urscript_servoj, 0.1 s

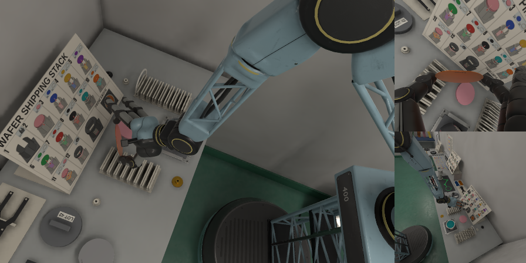R joints 23 51 7 120 0 -33 41, 751 -201 168, 66 -16 -74, 29 -85 44, 96, tips 0 -63 176, 30 117 164, 0 57 178, -30 116 164. Torso joints 746. Camera 640 159 1008, -13 -45 -88, -98 -9 19
servoj([0.4062, 0.8880, 0.1216, 2.0917, 0.0086, -0.5755, 0.7203])
rq_move(93)
set_thumb([0.000, -0.063, 0.176])
set_index([0.030, 0.117, 0.164])
set_middle([0.000, 0.057, 0.178])
set_ring([-0.030, 0.116, 0.164])
set_torso([0.746])

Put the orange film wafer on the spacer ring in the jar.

servoj([0.3385, 0.8605, -0.0314, 2.1512, -0.1920, -0.5900, 0.4446])
rq_move(118)
set_thumb([0.000, -0.061, 0.176])
set_index([0.030, 0.120, 0.160])
set_middle([0.000, 0.052, 0.178])
